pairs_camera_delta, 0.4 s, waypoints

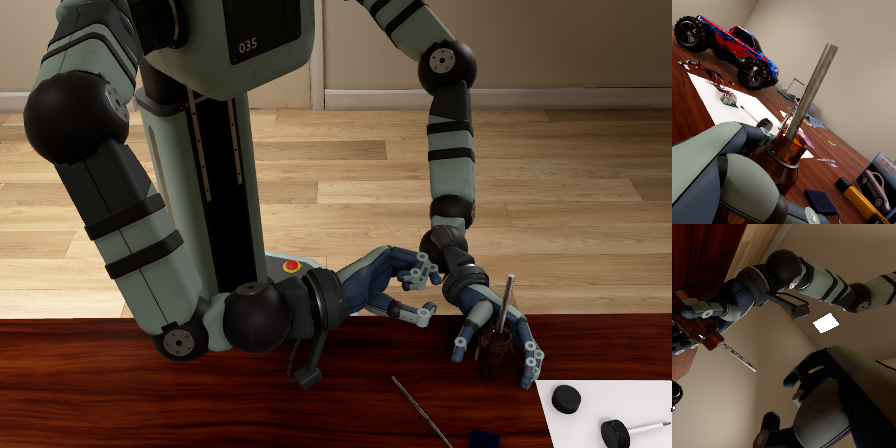R 114 77 668, 97 19 -17, 25 -62 74, 18, tips 13 18 91, 14 61 92, 6 36 62, -9 34 55. L 191 169 747, -33 69 -65, -94 -21 26, 72, tips 13 3 105, 17 -82 105, 3 -82 105, -11 -82 102. Camera 659, -1 -76 -65

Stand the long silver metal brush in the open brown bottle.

R: position x=+0 y=+0 z=-1 rotation rx=+0.1 ry=-0.1 rz=+0.0 grip=+1 thumb thumb_x=+0 thumb_y=+0 thumb_z=+0 index index_x=+0 index_y=+0 index_z=+0 middle middle_x=+0 middle_y=+0 middle_z=-1 ring ring_x=+0 ring_y=+0 ring_z=+0 | L: position x=+24 y=-57 z=+38 rotation rx=-0.1 ry=+0.0 rz=+0.1 grip=+1 thumb thumb_x=+0 thumb_y=+0 thumb_z=+0 index index_x=+0 index_y=+0 index_z=+0 middle middle_x=+0 middle_y=+0 middle_z=-1 ring ring_x=+0 ring_y=-1 ring_z=+1
